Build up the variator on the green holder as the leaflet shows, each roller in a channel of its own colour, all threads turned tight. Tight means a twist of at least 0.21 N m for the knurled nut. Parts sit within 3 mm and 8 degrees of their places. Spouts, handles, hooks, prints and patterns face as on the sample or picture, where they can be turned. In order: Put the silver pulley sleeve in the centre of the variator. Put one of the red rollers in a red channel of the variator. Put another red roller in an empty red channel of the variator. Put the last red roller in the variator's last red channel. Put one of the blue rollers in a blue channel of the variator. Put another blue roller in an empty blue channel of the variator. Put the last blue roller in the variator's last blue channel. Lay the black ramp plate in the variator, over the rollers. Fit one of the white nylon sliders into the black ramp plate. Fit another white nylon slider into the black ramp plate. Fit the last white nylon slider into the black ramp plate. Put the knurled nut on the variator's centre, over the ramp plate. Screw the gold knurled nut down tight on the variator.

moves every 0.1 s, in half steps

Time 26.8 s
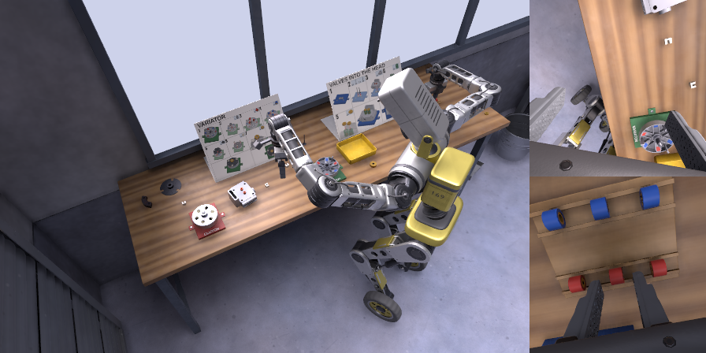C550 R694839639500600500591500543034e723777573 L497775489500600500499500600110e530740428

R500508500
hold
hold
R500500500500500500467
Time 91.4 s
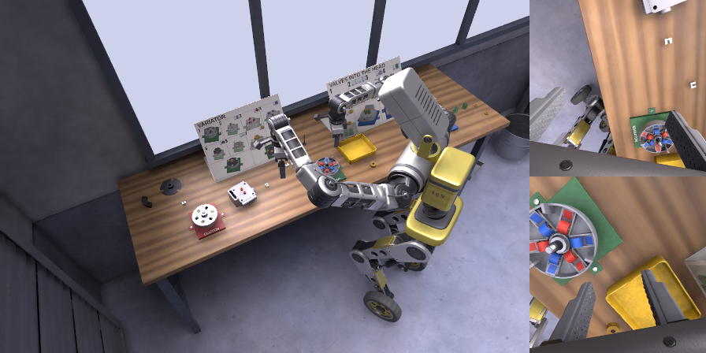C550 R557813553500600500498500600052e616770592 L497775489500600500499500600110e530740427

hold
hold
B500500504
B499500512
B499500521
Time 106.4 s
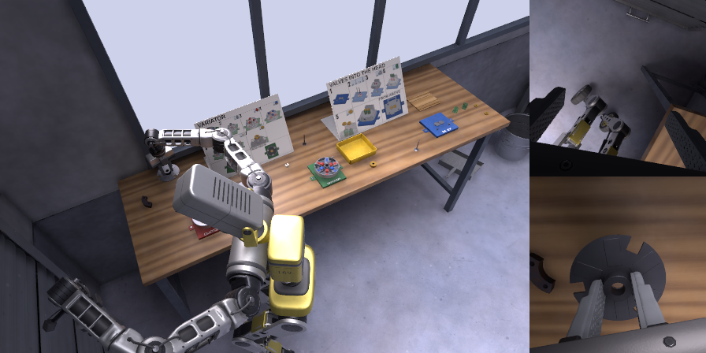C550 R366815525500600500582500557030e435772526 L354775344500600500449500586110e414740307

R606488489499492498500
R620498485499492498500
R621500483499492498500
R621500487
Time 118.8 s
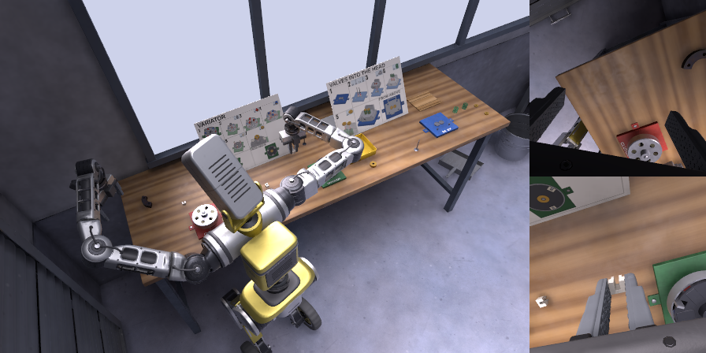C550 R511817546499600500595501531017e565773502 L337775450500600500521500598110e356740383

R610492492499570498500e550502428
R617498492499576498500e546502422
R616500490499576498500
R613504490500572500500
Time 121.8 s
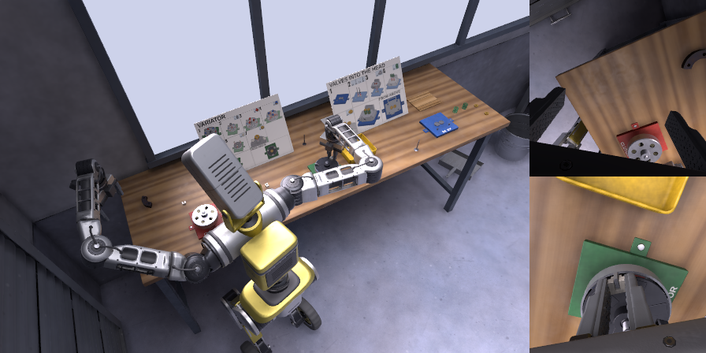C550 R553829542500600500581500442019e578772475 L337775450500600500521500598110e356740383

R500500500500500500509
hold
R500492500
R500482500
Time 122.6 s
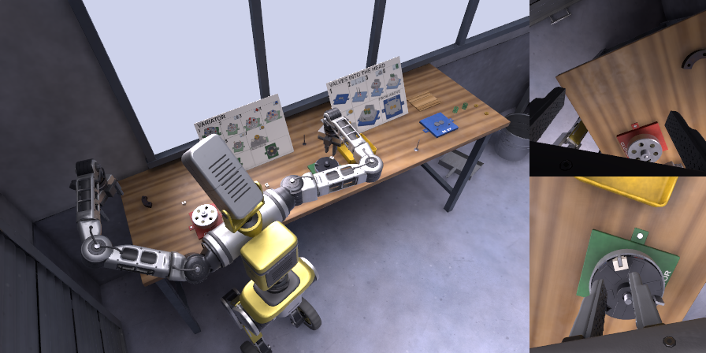C550 R550818541500600500582500443026e578772475 L337775450500600500521500598110e356740383

R418476480500486500500e495504519
R393490474500482500503e489500535
R382498471500480500500e484504547
R380500468498482501500
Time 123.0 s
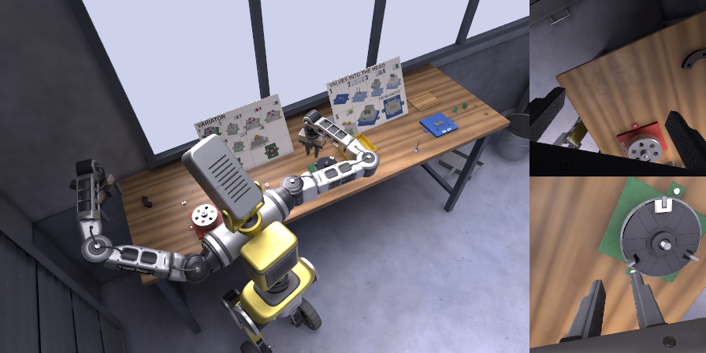C550 R527815536501600500589500455029e576773482 L337775450500600500521500598110e356740383

R378500469498482501500
R378502469500480500500
R378502469501480502500
R380500468499480503500
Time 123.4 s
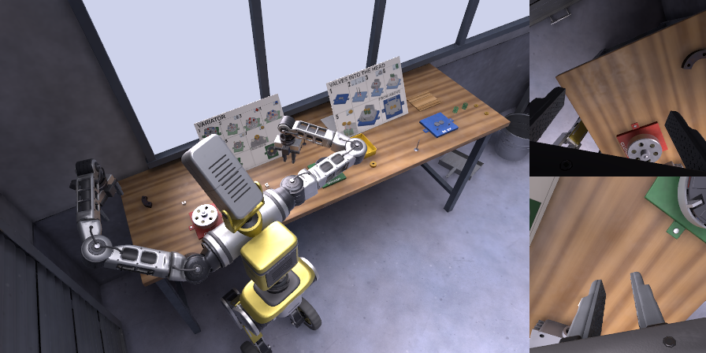C550 R500816529500600501595500468029e568773499 L337775450500600500521500598110e356740383

R381500470498480501503
R379500471498482501500
R378500469500482500500
R378500469501480502500e386504574
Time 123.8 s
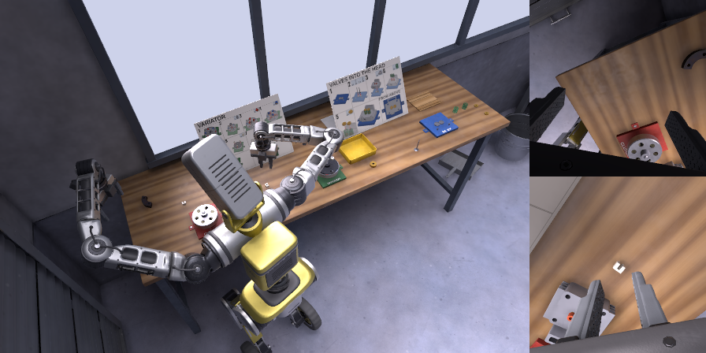C550 R474815523501600500598499482032e548775519 L337775450500600500521500598110e356740383

R378500469501480502500e380498561
R378500469500480500500e375498548 Le500498500
R378500469498480501503e373500538
R380500468499480503500
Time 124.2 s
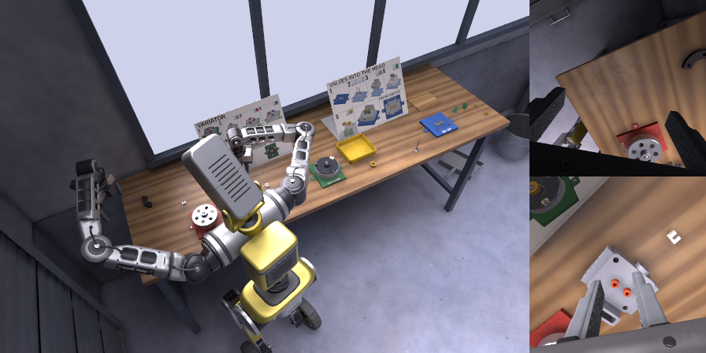C550 R451816517501600500600499495032e520775530 L337775450500600500521500598110e356740383

R380500468501480502500
R378500469501480502500
R378500469500480500500
R378500469500480500500
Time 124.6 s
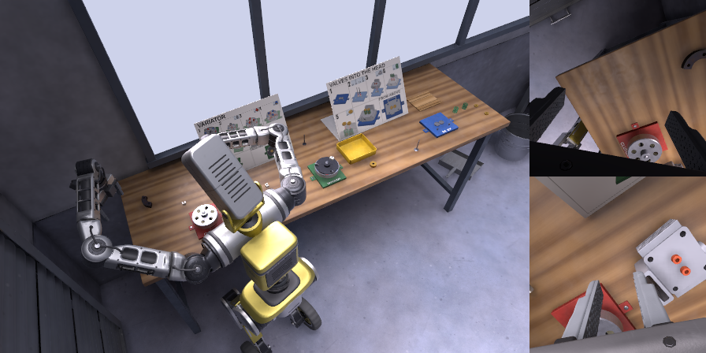C550 R422816509501600500599499511035e493774530 L337775450500600500521500598110e356740383

R378500469499480503500
R379500471499480503503
R380500472501480502500
R382502471501482502500
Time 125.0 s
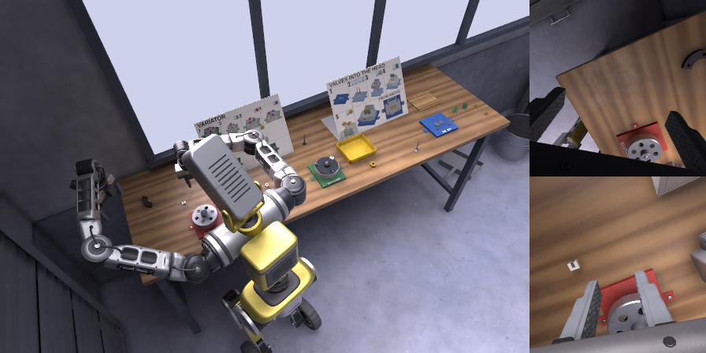C550 R396816503501600500597499525038e468773521 L337775450500600500521500598110e356740383

R397512474501484502500
R418522480501486502500
R446540488499490503500
R470554497
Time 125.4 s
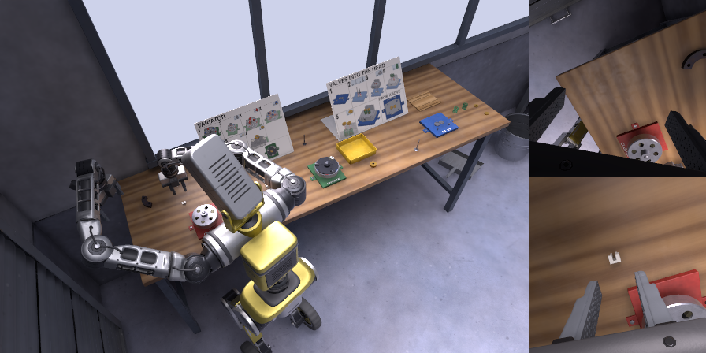C550 R381820499501600500594500533038e452773508 L337775450500600500521500598110e356740383

R489564502
R497564502
R501550502
R501532502
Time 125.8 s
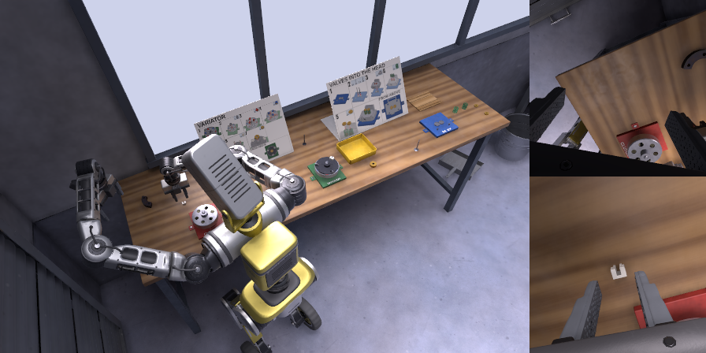C550 R380834499500600500594500534038e451780507 L337775450500600500521500598110e356740383

R500516500
R500506500
hold
hold
R500508500500498500500
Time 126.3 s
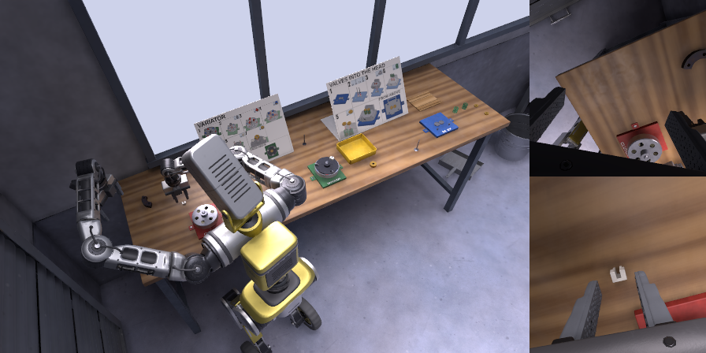C550 R380835499500600500594500534038e451781507 L337775450500600500521500598110e356740383

R500518500500496500500
R502526499500496500500
R502528499
R500522500500498500500
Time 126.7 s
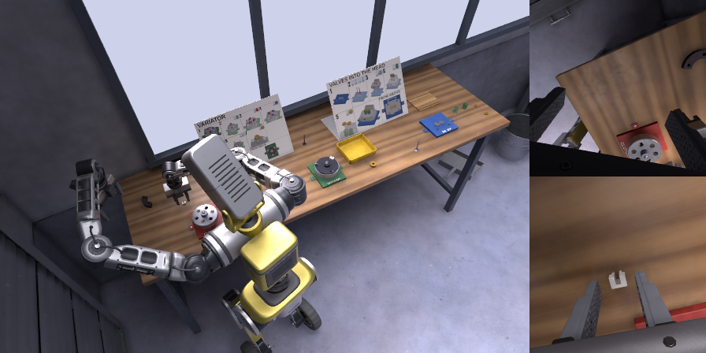C550 R380840499500600500593500536038e452783507 L337775450500600500521500598110e356740383

R500514500
R500506500
R500502500
R500500500500500500462
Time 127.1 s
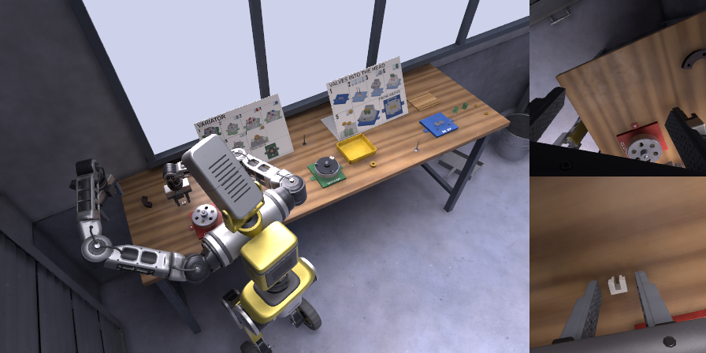C550 R380842499500600500593500536038e452784507 L337775450500600500521500598110e356740383

hold
hold
hold
hold
hold
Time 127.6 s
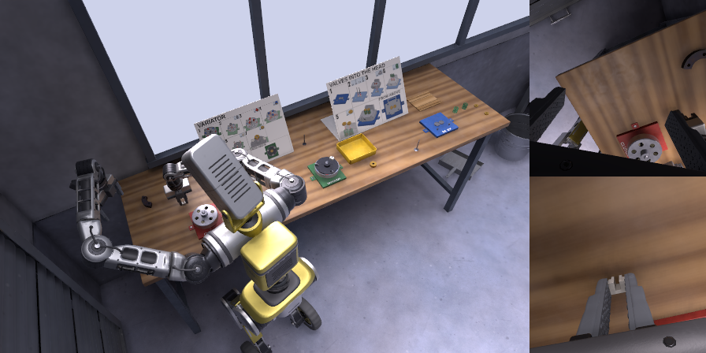C550 R380842499500600500593500537017e452784507 L337775450500600500521500598110e356740383

R500486500
R500468500
R500440500
R503420501
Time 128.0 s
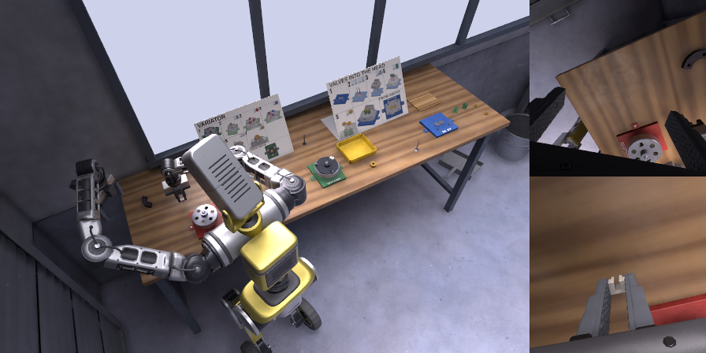C550 R380833499500600500593501536017e452781507 L337775450500600500521500598110e356740383

R509412504502498499500
R524420504502494499500
R552442513500488500500
R582464520497484499500
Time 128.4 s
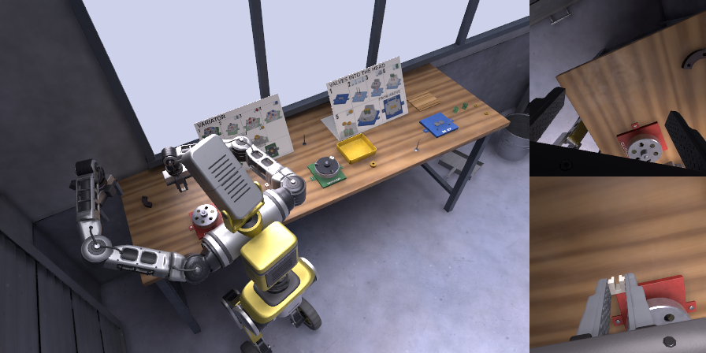C550 R388818501499600501591500542017e456773512 L337775450500600500521500598110e356740383

R606484527499480498500
R620496528499476498500
R628502530499474498500
R628502530499474498500
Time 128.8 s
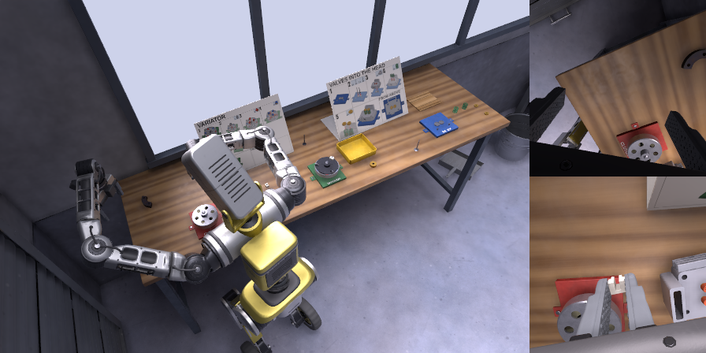C550 R414816507499600500582500557017e479774526 L337775450500600500521500598110e356740383

R628502530499474498500
R628502530499474498500
R628502530499474498500
R626502531499474498500
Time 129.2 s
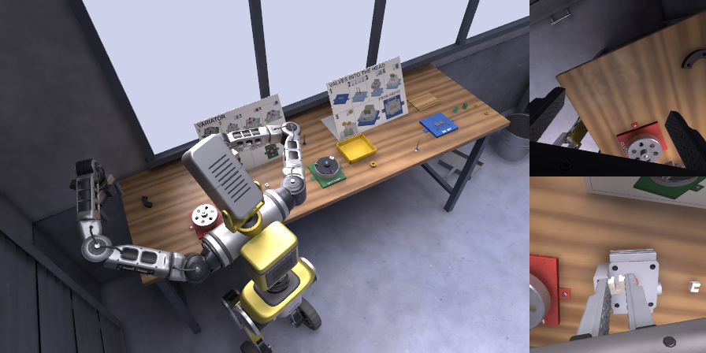C550 R441816513499600500570500572017e506775531 L337775450500600500521500598110e356740383

R628502530499474498500
R627502528499474498500
R628502530499474498500
R626502531499474498500
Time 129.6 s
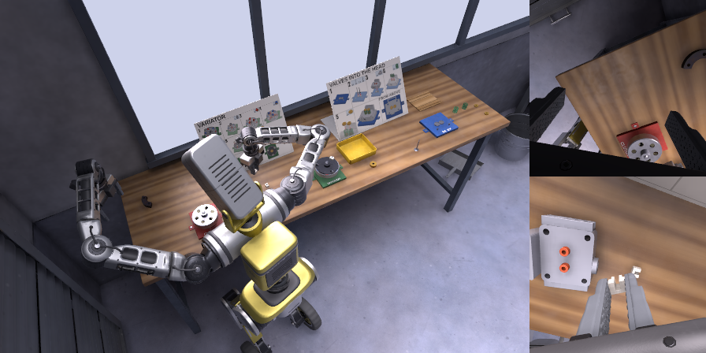C550 R468816519500600500554500584017e535776525 L337775450500600500521500598110e356740383

R626500531499474498500
R625500529499474498500
R625500529500474500500
R626500531500474500500
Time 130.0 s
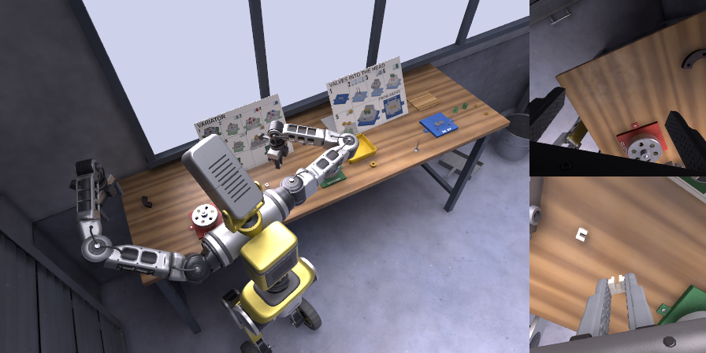C550 R492816524499600500540500592017e561773507 L337775450500600500521500598110e356740383

R628500530502474499500e576490398
R625500529502474499500e560498402
R624502530500474500500e545500412
R618504529499474498500e531498427
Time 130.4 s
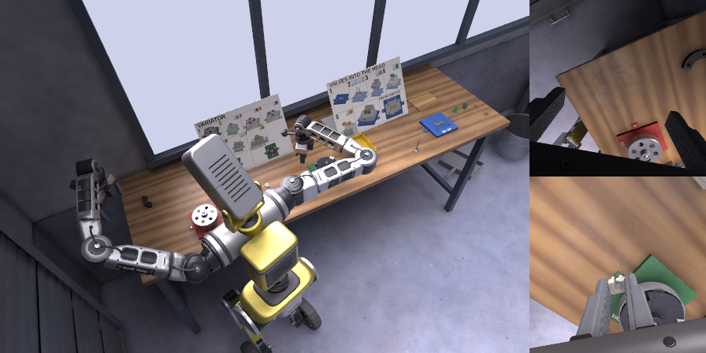C550 R522817531499600500519500598017e575772485 L337775450500600500521500598110e356740383

R596510523499478498500e521496445
R570516516502484499500e512500462
R538526509502492499500
R515532505
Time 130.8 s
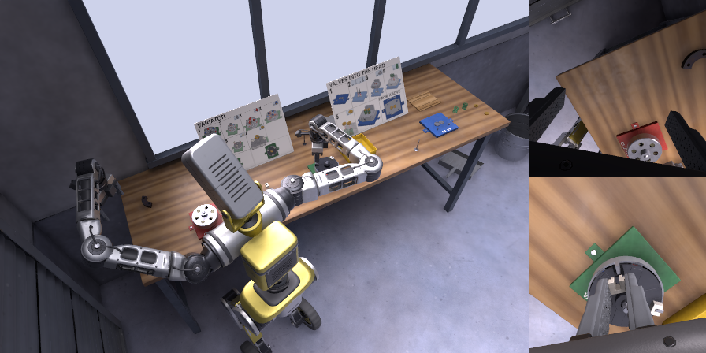C550 R535821534500600500510500599017e578772476 L337775450500600500521500598110e356740383

R503526501
R500516500
R500508500
hold
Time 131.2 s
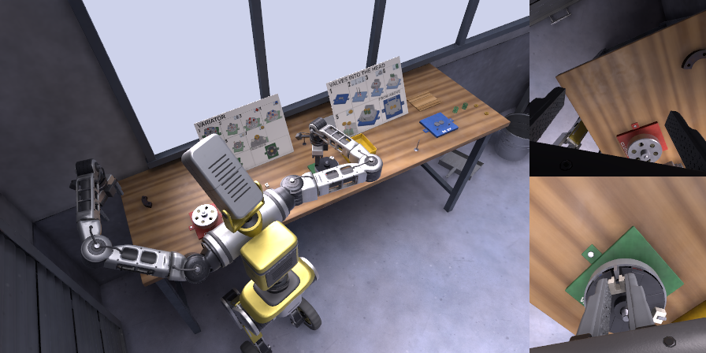C550 R536824534500600500510500599017e578772476 L337775450500600500521500598110e356740383

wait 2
R499500498
R499502498
R500506500
R500510500
R500510500500498500500
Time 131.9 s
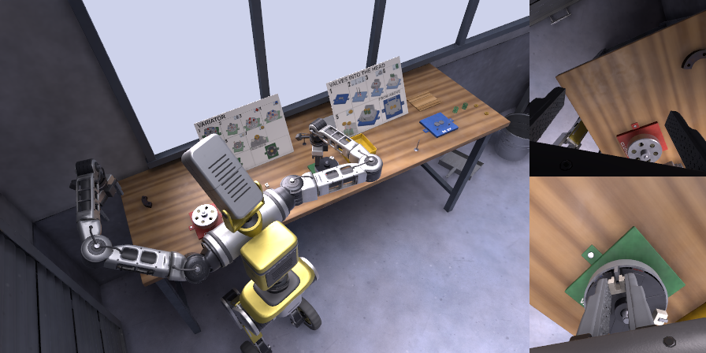C550 R535825534500600500510500599017e578771476 L337775450500600500521500598110e356740383

R498508501
R498508501
R500510500
R500512500
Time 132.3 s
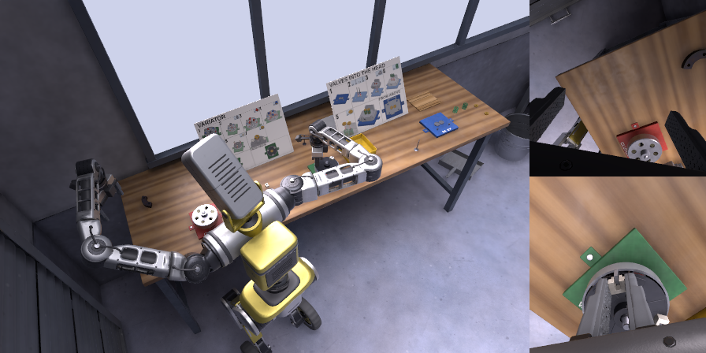C550 R535827534500600500509500600017e578771476 L337775450500600500521500598110e356740383

R500512500
R500508500
hold
hold
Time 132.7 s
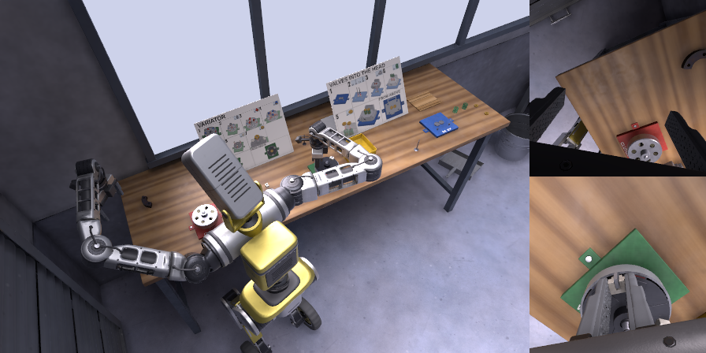C550 R535829534500600500509500600017e578771476 L337775450500600500521500598110e356740383

R500500500500500500510
R500500500500500500509
R500498500
R500490500
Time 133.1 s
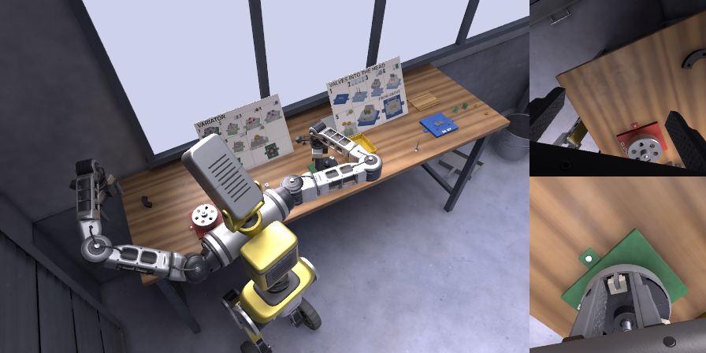C550 R535829534500600500509500600026e578771476 L337775450500600500521500598110e356740383

R500476500
R497456499
R492442498500496500500e496504509
R466448490500490500503e494508520
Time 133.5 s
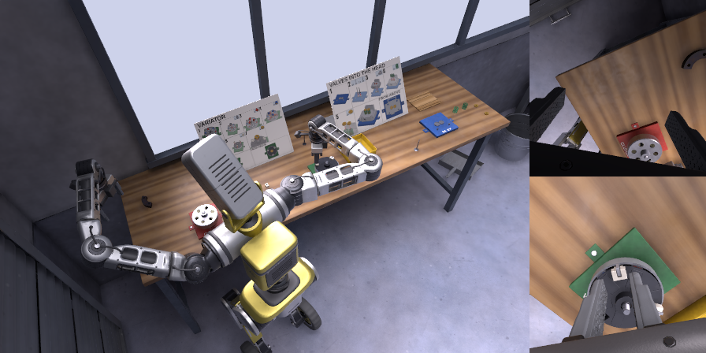C550 R534819534500600500507500600026e578771476 L337775450500600500521500598110e356740383

R436464483500482500505e490506534
R405482476500474500500e481502554
R385494469500470500500e467504576
R376500466497466499500
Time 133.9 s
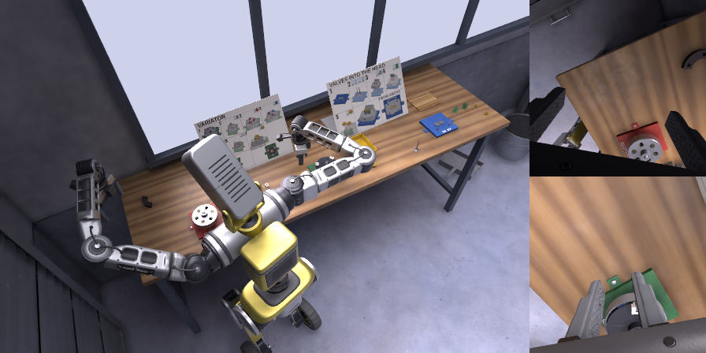C550 R512815528500600500487500599031e574772488 L337775450500600500521500598110e356740383

R376500466498466501505
R376502466500466500500
R380504465500466500500
R395512470499472503500
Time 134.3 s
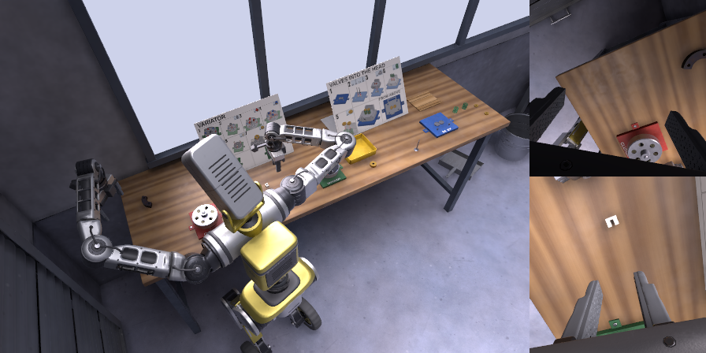C550 R486816521501600500463500593036e559774510 L337775450500600500521500598110e356740383

R415524477499478503500
R444542485500484500500
R470556493500492500500
R489564497
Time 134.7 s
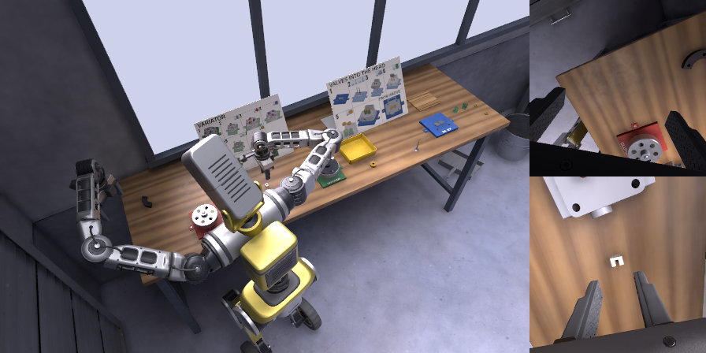C550 R476826518501600500454500589036e547777519 L337775450500600500521500598110e356740383

R499562498
R500548500
R500530500
R500514500
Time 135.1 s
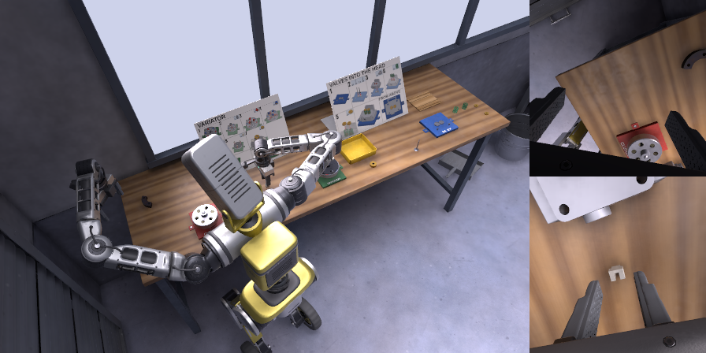C550 R476835518500600500454500589036e548779519 L337775450500600500521500598110e356740383

hold
R501500502500498500500
hold
hold
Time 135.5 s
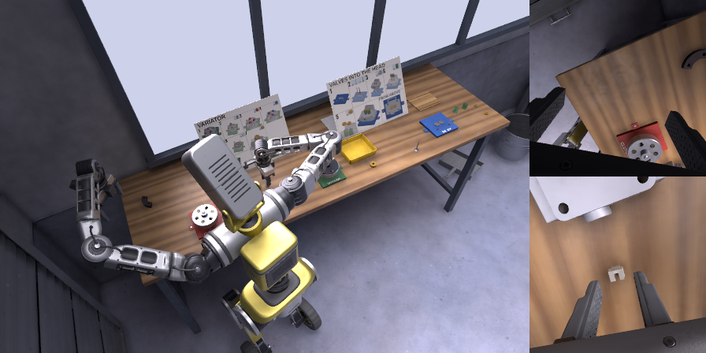C550 R476835518500600500454500589036e548779518 L337775450500600500521500598110e356740383

R499508498
R501518497
R501526497500498500500
R500528500
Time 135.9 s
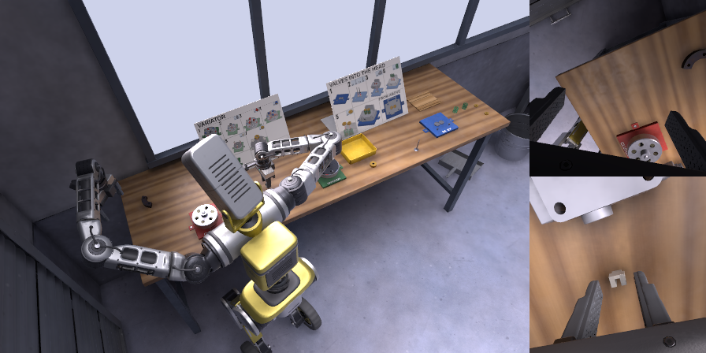C550 R476838518500600500453500588036e548780518 L337775450500600500521500598110e356740383

R500522500
R500514500
R500508500
hold
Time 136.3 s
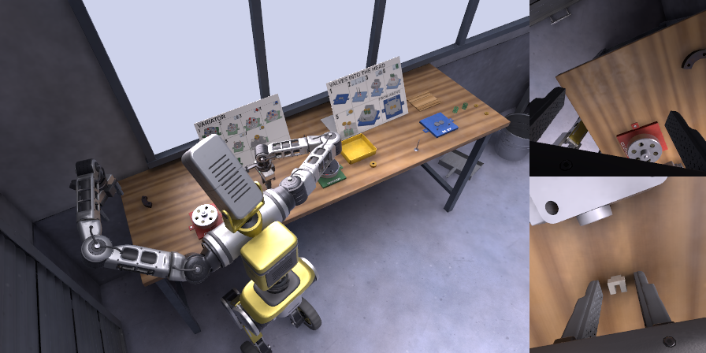C550 R476842518500600500453500588036e547781518 L337775450500600500521500598110e356740383

hold
R500498500500500500464
hold
hold
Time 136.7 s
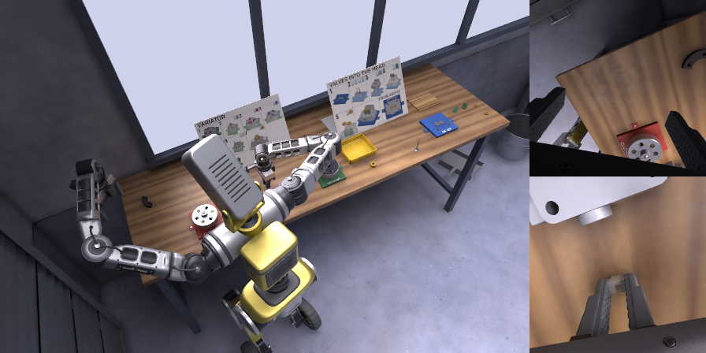C550 R476842518500600500453500588017e547781518 L337775450500600500521500598110e356740383

R500500500
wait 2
R500488500
R500472500
R500448500
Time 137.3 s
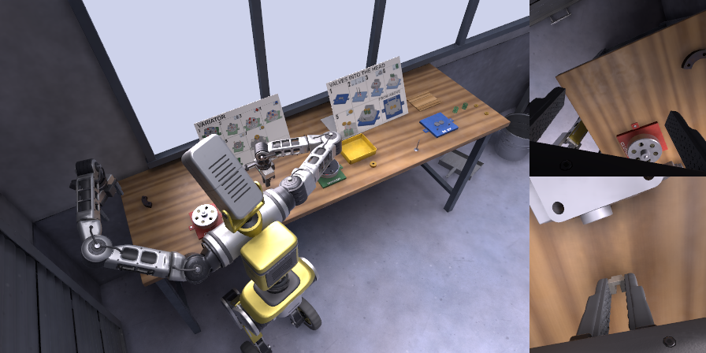C550 R476839518500600500453500588017e548780518 L337775450500600500521500598110e356740383

R500428500
R503416501500502500500
R509416504500506500500
R531434516500522500500
